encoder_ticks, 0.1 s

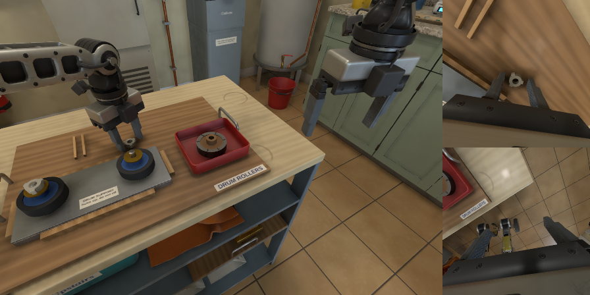R joints -26 129 32 115 -58 76 -139, 375 -276 163, 0 0 -100, 0 -100 0, 110. L joints 97 18 -112 59 -74 77 -94, 571 136 26, 0 0 -100, 74 -67 0, 47. Torso joints 308. Base. Camera 121 -16 386, 72 -14 -68, -19 -98 0
1754,3511,2415,3361,1384,2917,465,110,3157,2251,778,2723,1208,2928,979,47,308,0,0,2048

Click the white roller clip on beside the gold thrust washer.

1754,3511,2415,3361,1384,2917,466,110,3157,2252,780,2723,1209,2927,977,47,308,0,0,2048
